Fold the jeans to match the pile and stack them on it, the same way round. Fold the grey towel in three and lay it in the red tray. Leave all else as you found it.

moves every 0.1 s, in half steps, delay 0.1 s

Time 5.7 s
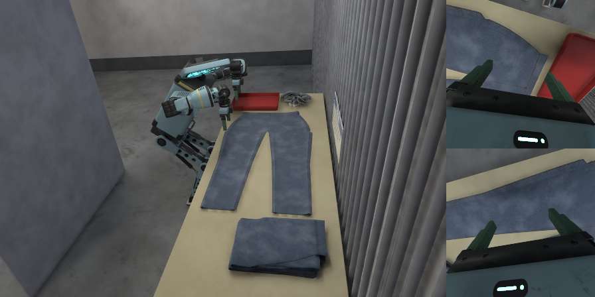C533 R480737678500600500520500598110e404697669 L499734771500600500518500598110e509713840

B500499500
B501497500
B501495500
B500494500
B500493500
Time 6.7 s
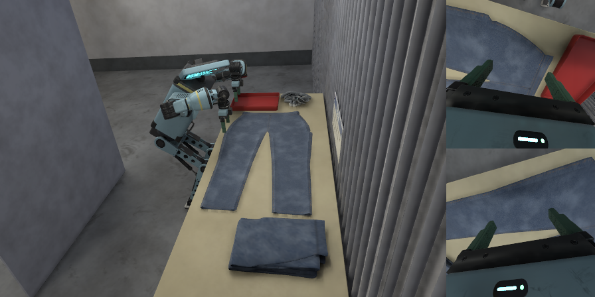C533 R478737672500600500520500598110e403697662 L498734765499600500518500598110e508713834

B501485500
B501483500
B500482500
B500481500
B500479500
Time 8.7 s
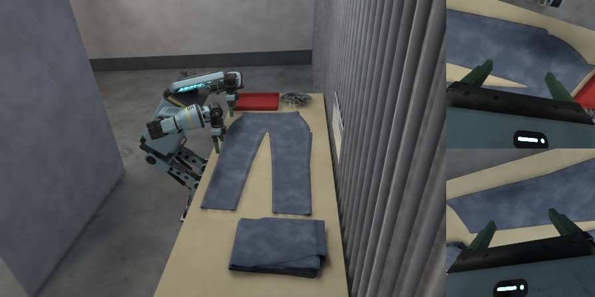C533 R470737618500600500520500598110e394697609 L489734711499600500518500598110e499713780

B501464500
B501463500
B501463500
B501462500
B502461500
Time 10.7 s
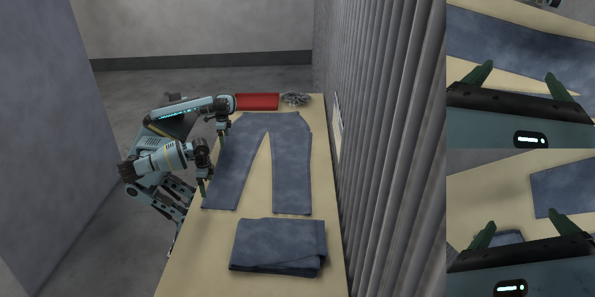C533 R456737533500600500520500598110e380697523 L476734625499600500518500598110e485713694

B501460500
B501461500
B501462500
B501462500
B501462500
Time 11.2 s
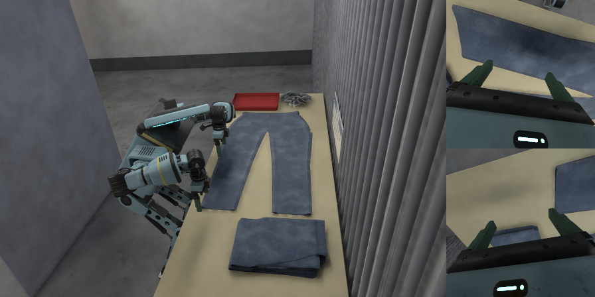C533 R452737509500600500520500598110e376697497 L472734601499600500518500598110e481713669

B501462500
B501463500
B501464500
B501465500
B501466500
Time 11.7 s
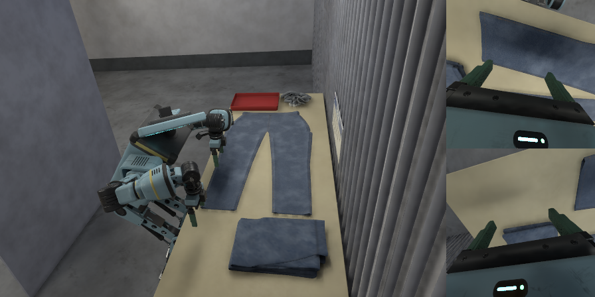C533 R449737491500600500520500598110e373697481 L468734583499600500518500598110e478713652

B501466500
B501467500
B501468500
B501469500
B501469500
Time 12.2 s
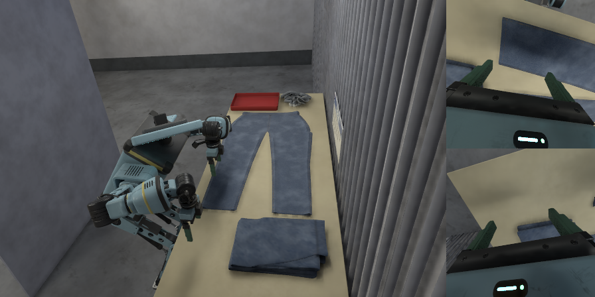C533 R446737472500600500520500598110e370697463 L465734565499600500518500598110e475713634

B501470500
B501472500
B501473500
B501474500
B500475500
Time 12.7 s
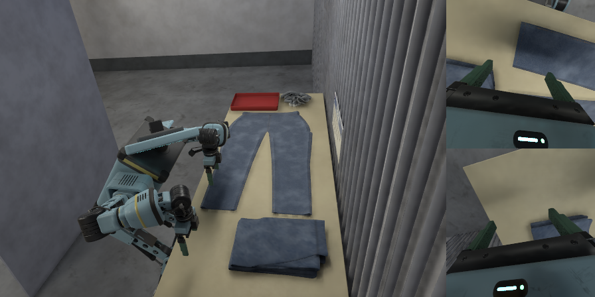C533 R443737455500600500520500598110e368697444 L463734548499600500518500598110e472713615

B500476500
B501477500
B501478500
B501479500
B500481500
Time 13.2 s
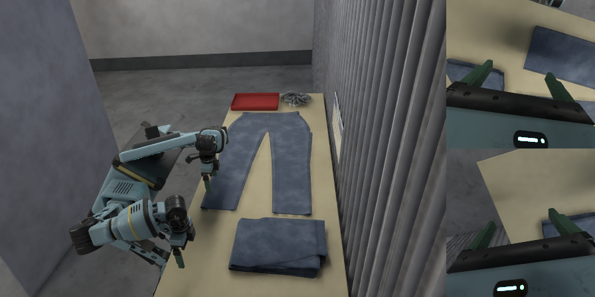C533 R441737444500600500520500598110e366697434 L461734536499600500518500598110e471713605

B500483500
B500484500
B501485500
B501486500
B500487500
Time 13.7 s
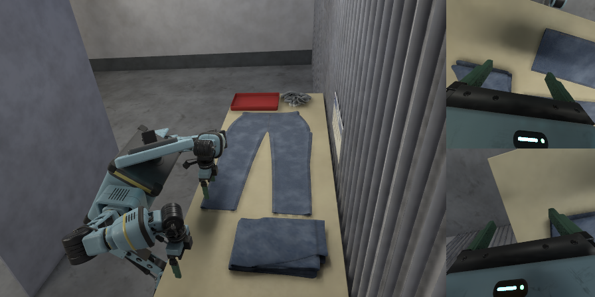C533 R439737434500600500520500598110e364697423 L459734526499600500518500598110e469713594

B500489500
B500491500
B500492500
B501493500
B501495500
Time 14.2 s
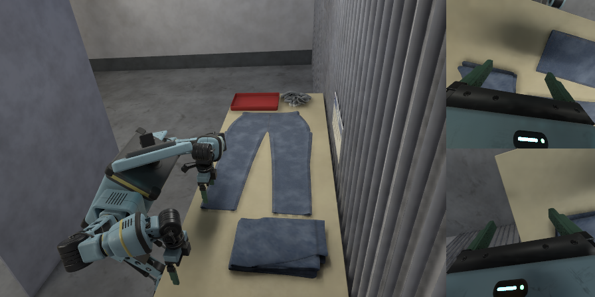C533 R439737429500600500520500598110e363697419 L458734521499600500518500598110e468713590

B500496500
hold
hold
hold
hold
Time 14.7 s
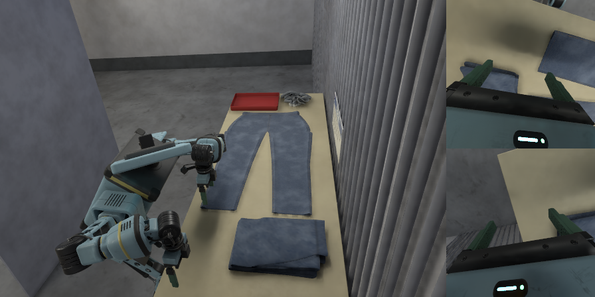C533 R438737427500600500520500598110e363697417 L458734519499600500518500598110e468713588

hold
hold
L514500537e510484547
L527500576e515460596
L531496593e509452611
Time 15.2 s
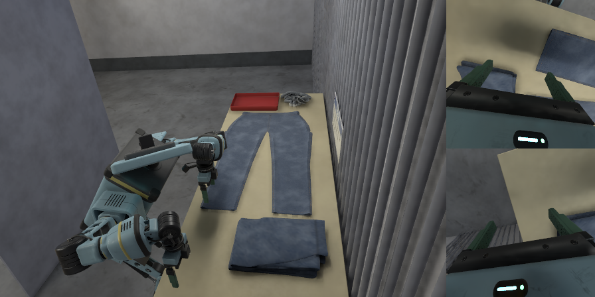C533 R438737427500600500520500598110e363697417 L460734524500600500518500598110e469712592

L531496589500502500500e499454604
L529498586e491458603
L529498588e492480595
L530498590e495502588
L531500589e495514581
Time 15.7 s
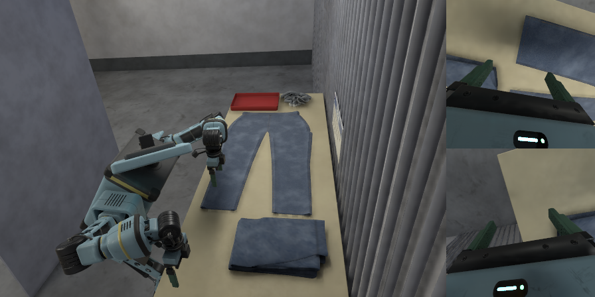C533 R438737427500600500520500598110e363697417 L468734549500600500519500598110e469701621

L531500587e489512579
L531500587e478498581
L531498589e475500578
L529498588e477510572
L531500589502502501500e476516568
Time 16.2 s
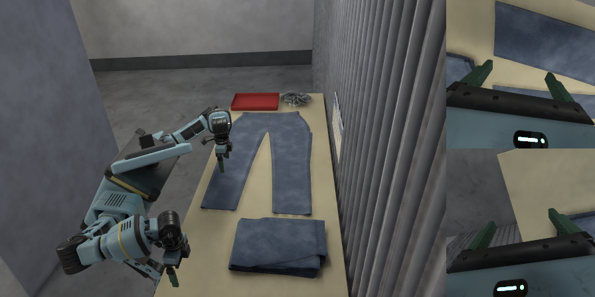C533 R438737427500600500520500598110e363697417 L477733573500600500519500598110e464703644

L531500587
L531500589
L531498589
L531500589
L529500586
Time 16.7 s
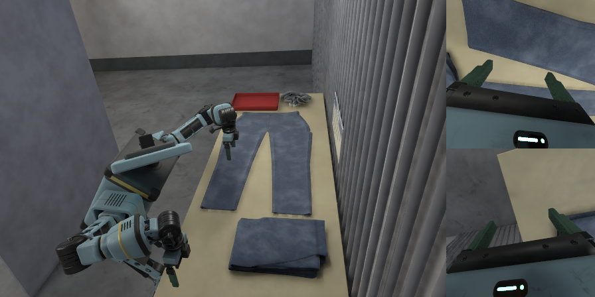C533 R438737427500600500520500598110e363697417 L487733600499600500520500598110e456710664

L529498586e468512544
L531498589e467510541
L531498589501502498500e469508535
L527500581e474506529
L516500549e483500517
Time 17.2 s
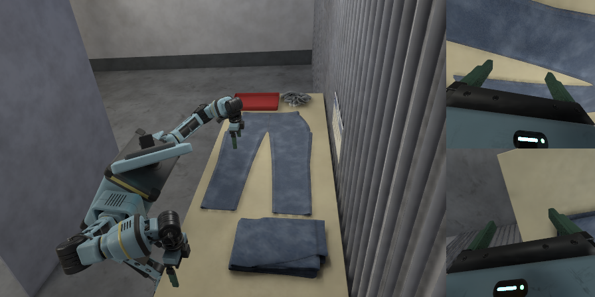C533 R438737427500600500520500598110e363697417 L494733622500600500521500598110e449713673

L505500515
hold
hold
E502498
E518486
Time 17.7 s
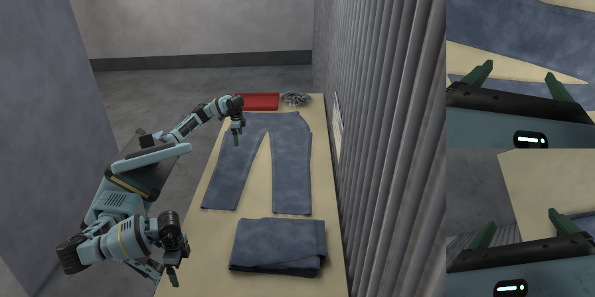C533 R438737427500600500520500598110e363697417 L496733626500600500521500598110e447713675

E547464
E580438
E605419
E613413
E601422
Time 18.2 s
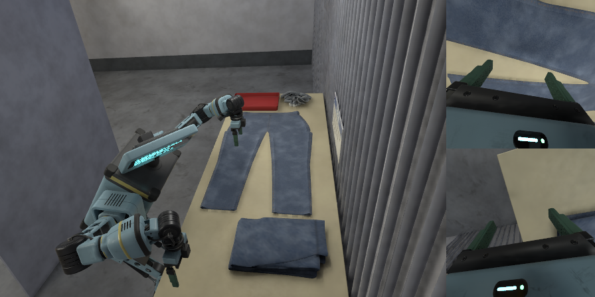C533 R438737427500600500520500598110e363697417 L496733626500600500521500598110e447713675

E573445
hold
hold
hold
hold
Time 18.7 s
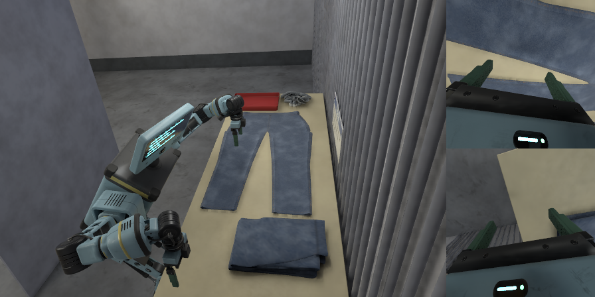C533 R438737427500600500520500598110e363697417 L495733626500600500521500598110e447713675

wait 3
R500496500 L500496500
R500484500e497482502 L500484500e499484498
R498466501e496462505 L498466501e496468498
R498454501e494452506 L498454501e496458498
R500448500e497448507 L500448500e499454494
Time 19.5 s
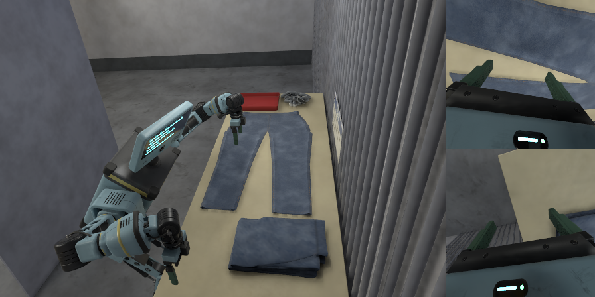C533 R438733427500600500520500598110e363693418 L495729626500600500521500598110e446709675

R500450500e497448507 L500450500e497454495
R500456500499500498500e496452505 L500454500e496456498
R500460500e496454505 L500458500e496458498
R499460498500500500500e499456505 L500460500e496460498
R499464498e500460504 L500466500e497464499
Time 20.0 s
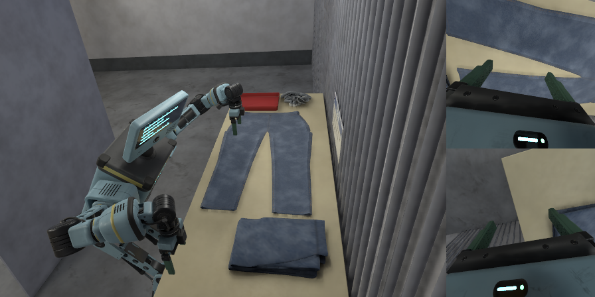C533 R438720427501600500520500598110e362679419 L495715626501600500521500598110e446697674

R502466499e501460502 L502468499e499466498
R503472501e501460502 L502472499e496464500
R503488501501500502500e503474501 Le497476502
R500500500 L500500500
hold
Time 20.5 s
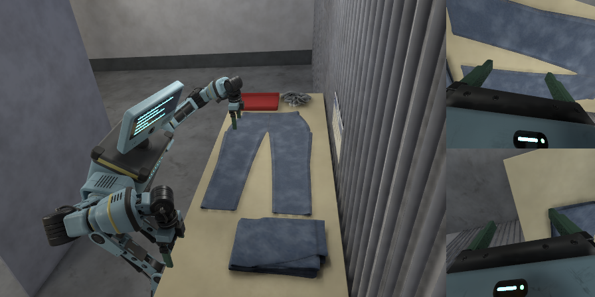C533 R438712427500600500520500598110e362669420 L495708626500600500521500598110e445688673

hold
hold
L500498500
B500501500
B501503500
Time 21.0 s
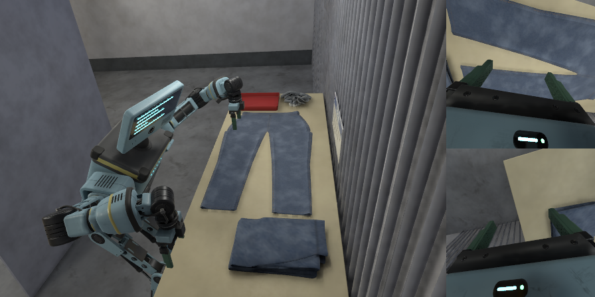C533 R438712427500600500520500598110e362669420 L496708626500600500521500598110e445688674

B501505500
B502508500
B502511500
B503513500
B504515500
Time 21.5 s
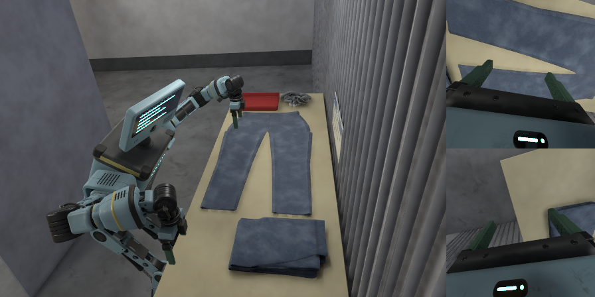C533 R440712431500600500520500598110e364669423 L497708630500600500521500598110e446688677

B504518500
B504520500
B505522500
B506524499
B506526499
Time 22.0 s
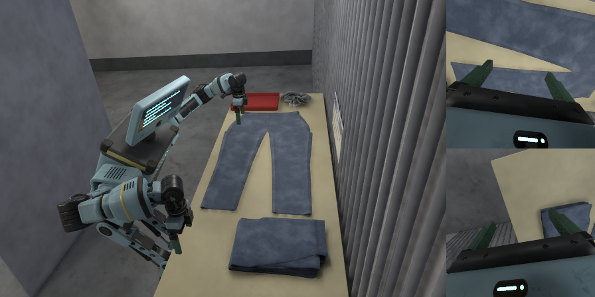C533 R445712442500600500520500598110e369669435 L502708641500600500521500598110e452688689

B506528500
B506530500
B507532500
B508533500
B508534500
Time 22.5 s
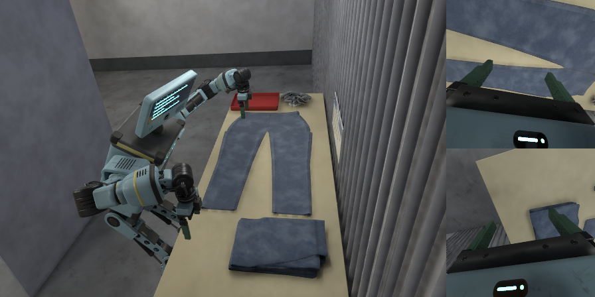C533 R452712458500600500520500598110e376669451 L509708657500600500521500598110e459688705

B508535499
B508536499
B508538500
B508539500
B509539500
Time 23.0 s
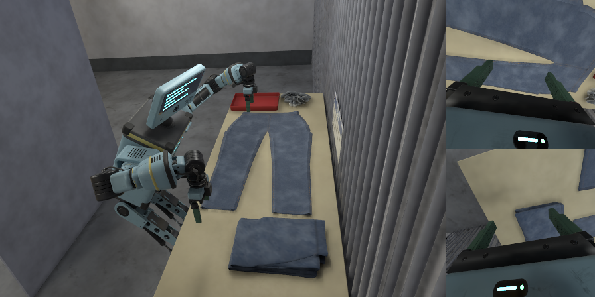C533 R459712475500600500520500598110e382669466 L517708674500600500521500598110e466688720

B509539499
B509539499
B509539500
B509539500
B509539500
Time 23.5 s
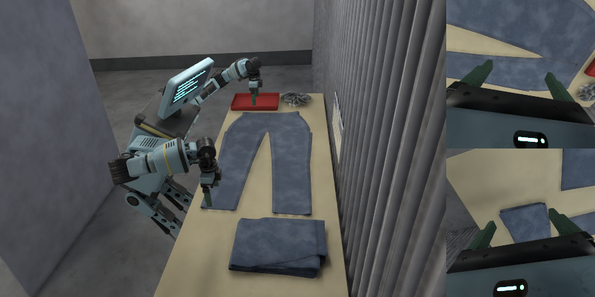C533 R468712495500600500520500598110e391669487 L526708694500600500521500598110e475688740

B508539500
B508539500
B509538499
B509536499
B508535500
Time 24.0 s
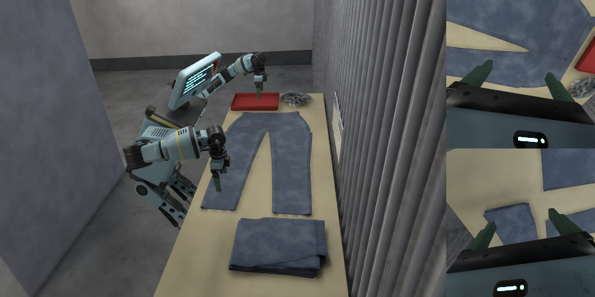C533 R477712517500600500520500598110e401669510 L536708715500600500522500598110e486688763

B507534500
B507533500
B507532500
B507530500
B507528499
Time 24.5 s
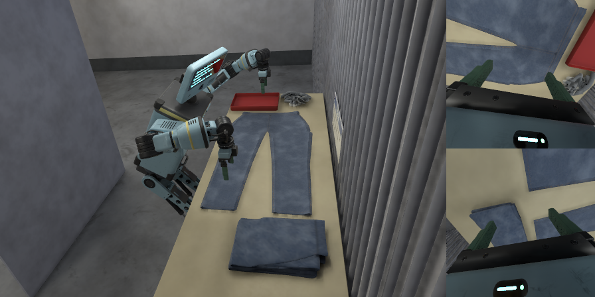C533 R484712532500600500520500598110e407669524 L543708731500600500522500598110e491688777

B506526499
B505524500
B505523500
B504520500
B504518500
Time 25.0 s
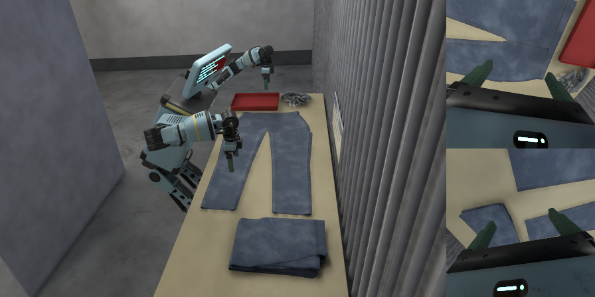C533 R490712545500600500521500598110e413669537 L548708743500600500522500598110e498688790

B504515500
B503513500
B502511500
B502508500
B501505500
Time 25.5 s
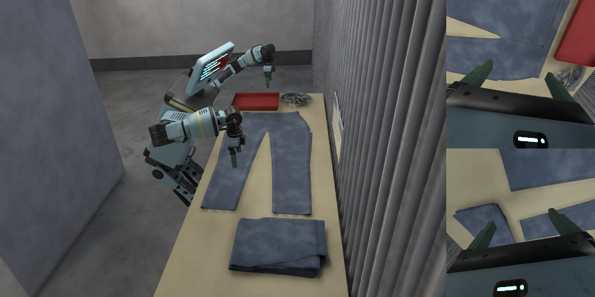C533 R493712552500600500520500598110e416669545 L552708750500600500522500598110e501688798

B501503500
hold
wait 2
E501500
E516504
E542512
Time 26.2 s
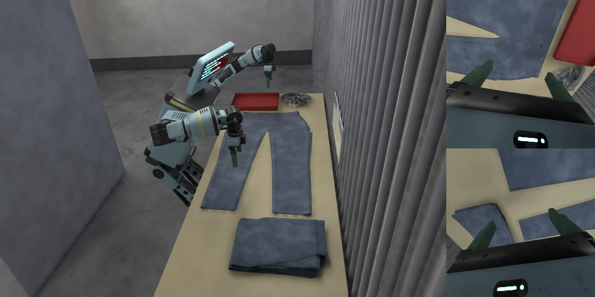C533 R493712553500600500520500598110e417669546 L552708751500600500522500598110e502688799

E567519
E575521
E560517
hold
hold
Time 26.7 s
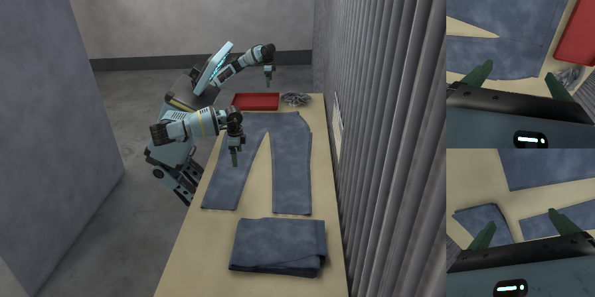C533 R493712553500600500520500598110e417669547 L552708751500600500522500598110e502688799

hold
hold
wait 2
R502502500500498500465 L500502500500500500465
R508508498500494500500 L504508501500506500500
R516514497500486500500 L511516504500512500500e496498503
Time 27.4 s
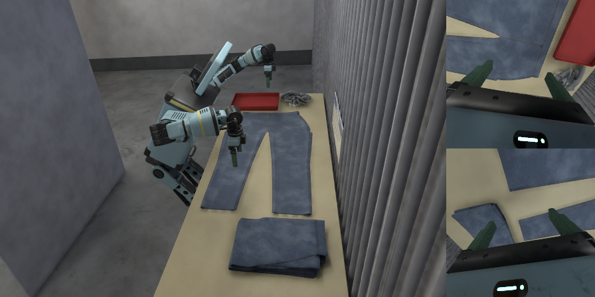C533 R493712553500600500520500598104e417669546 L552708751500600500522500598103e502688799

R525524495500478500500 L519526504500518500500e496498503
R533530493500472500500 L522532506500524500500e502504500
R537534493500470500500 L524536506500526500500
R538534495500468500500 L526536507500526500500
R538532495500468498500 L524538507500526500500
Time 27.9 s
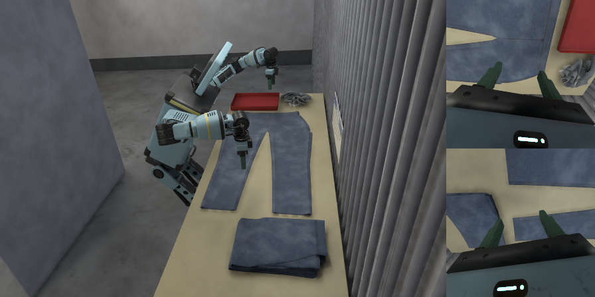C533 R501719551499600501499499600075e424669546 L557715752500600500539500592075e502689800

R535532493500470498500 L524536505500526500500
R535532493500470500500 L524536506500526500500
R537534493500470500500 L524536506500526500500
R537534493500468498500 L524538507502526500500
R535534493500468498500 L524536505500526500500
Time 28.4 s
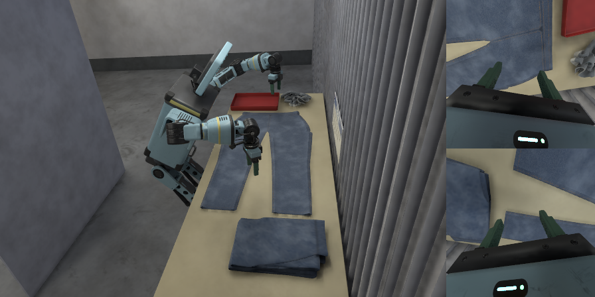C533 R511728550499600500469499595075e434670547 L564725754500600500561500579075e504693799

R535532493500470500500 L524536506500524500500
R537532493500470500500 L524536507500524498500
R538532495500468498500 L524536505500526500500
R537534493500468498500 L524536506500526500500e509508492
R535534493500470500500 L524536506500526500500e507504493
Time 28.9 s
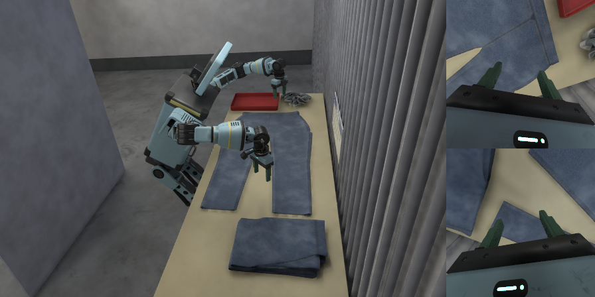C533 R521737548500600500442500581075e445673549 L570736756500600500579500562075e507697797

R535534493500470500500 L524536505500526500500
R537534493500468498500 L524538507500526500500
R537532493500468498500 L524536507500526498500
R537532493498470500500 L524536506500526498500
R537532493498470500500 L524536506502526500500
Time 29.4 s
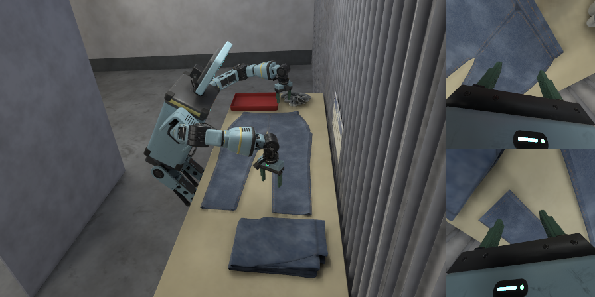C533 R532747546500600500420500560075e455678551 L577746757500600499592500540075e509700794

R537534493500470498500 L525536505502526500500
R537534493500470498500 L524536506500526500500
R535532493500468500500 L524536506500526500500
R535530493500470500500 L524536507500524500500
R529526494500476500500 L520528506500520500500
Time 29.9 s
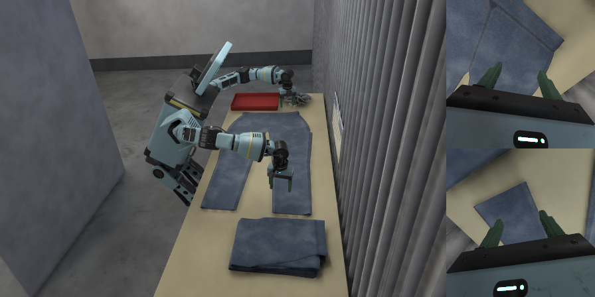C533 R542756544500600500406500534075e467685555 L584756759500600500599500516075e513704790

R520518496498482500500 L513520504500514500500
R510508498
R504502499500498498500 L500502500500502498500
hold
L500500500
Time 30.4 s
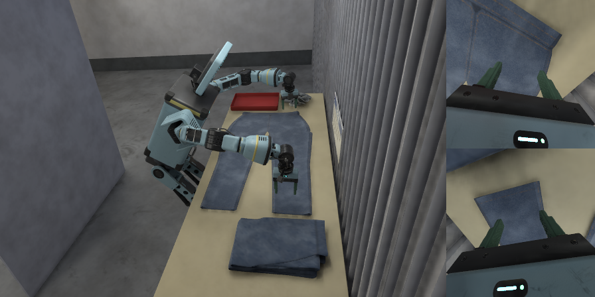C533 R547760543500600500402500521075e472690558 L587761760500600500600500505075e514706788

B501500500
B509498500
B524494500
B537490500
B542489500
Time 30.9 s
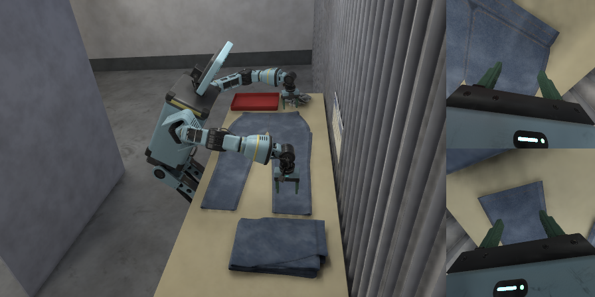C533 R550759542501600499402501521075e476690556 L590760758501600499600499505075e518706786

B537491500
B524494500
L493496505500500500500
hold
hold
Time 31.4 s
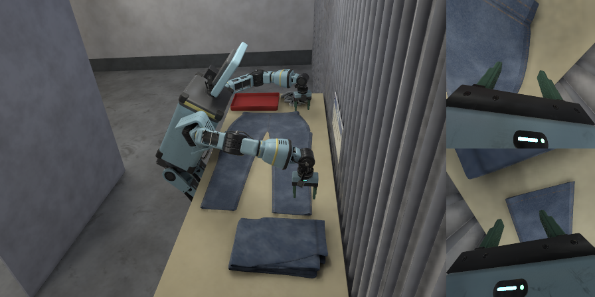C533 R566761534500600500402500521075e491690549 L606761750500600500600500505075e533706779

hold
hold
hold
hold
R505512503500500500491 L501512504500498500491
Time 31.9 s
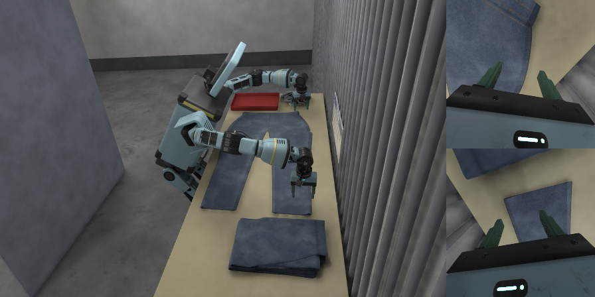C533 R565760534500600500402500521075e490690549 L605761751500600500600500505075e533706779

R511526506 L503526505500496500500
R518542511 L505542507500494500500
R523552512 L506550511500494500500
R523556512 L507556513500494500500
R523554512 L507554513500494500500
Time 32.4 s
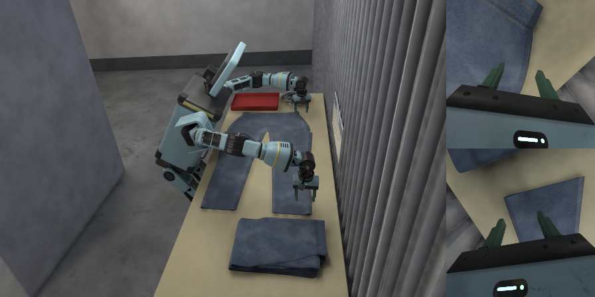C533 R569769536500600500402500521066e495695552 L606769753500600500600500509066e533710779

R520544510 L504544509500494500500
R514532507 L504530507
R507516505 L501514504500498498500
hold
L500500500
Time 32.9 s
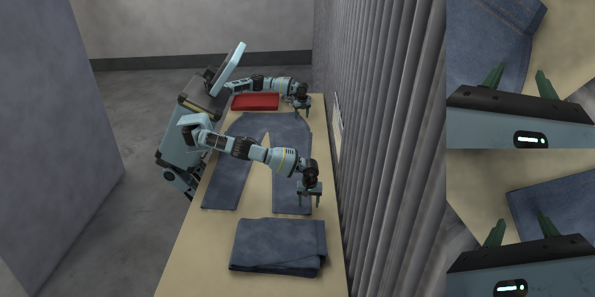C533 R573779539500600500402500521066e500703556 L607779755500600500599500513066e534715778

hold
hold
R500504498 L500504500
R500506500 L500506500
R500506500 L500506500
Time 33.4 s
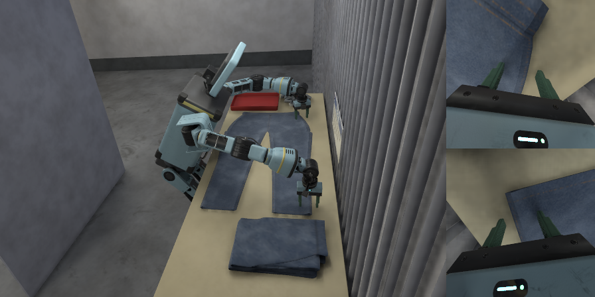C533 R573780539500600500402500521066e501703556 L607780755500600500599500513066e533715778

R500506500 L500506500
R500508500 L500506500
R500508500 L500506500
R500506500 L500508500
R500506500 L500508500
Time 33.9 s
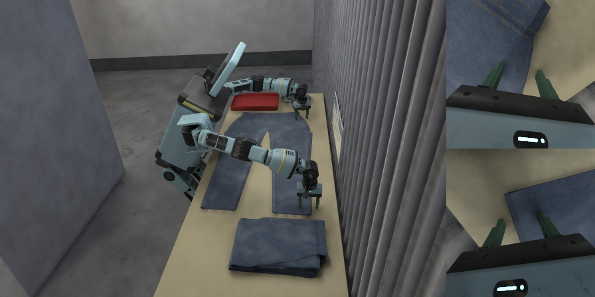C533 R573781539500600500402500521066e501704556 L607781755500600500599500513066e534716778

R500508500 L500506500
R500508500 L500508500
hold
hold
R500508500
L500508500
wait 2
R498508500500500500494 L498508500502500500494
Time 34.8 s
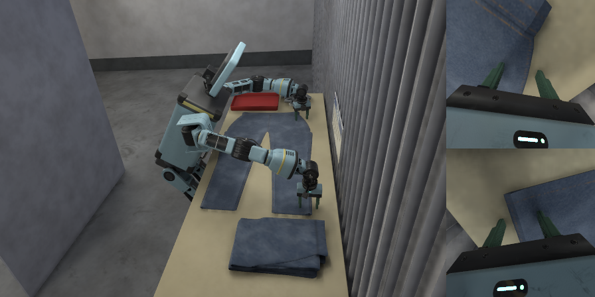C533 R573782539500600500402500521066e501705557 L607782755500600499599500513066e534717777

R496508501 L496508499
R494508501500500498491 L494508499500500500489
R494508501 L494508499
R494508501500500500494 L494506501500500500493
R492508502 L492506502
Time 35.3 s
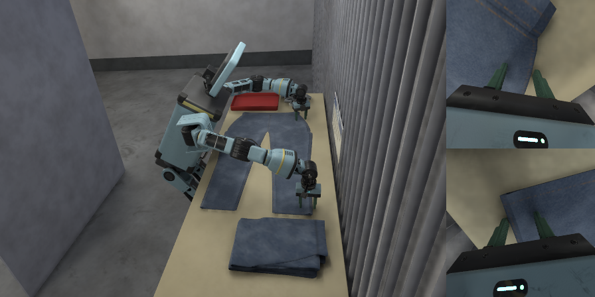C533 R572782539500600500402500521047e500704555 L606782755499600499599501513048e533716778

R492508502500500500494 L494506501502498498494
R492508500 L494508499
R494508499500500498493 L494508499500500500493
R492508502 L492508500
R492508502500500500494 L494508501500500500494
